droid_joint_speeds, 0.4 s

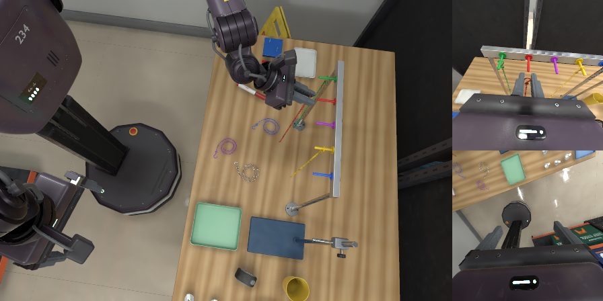R joints -10 141 43 116 -82 55 146, 380 -229 1364, 0 0 -100, 0 -100 0, 110. L joints 99 46 -107 98 -44 -48 140, 695 236 1191, 84 20 -50, 23 -97 0, 13. Torso joints 888. Base. Camera 615 -161 1873, -9 26 -96, 93 37 1

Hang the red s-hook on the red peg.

[0.00, 0.00, 0.00, 0.00, 0.00, 0.00, 0.00, 0.00, -0.02, -0.06, 0.00, -0.18, 0.10, 0.09, -0.12, 1.00, 0.000, 0.000, 0.000, 0.000]
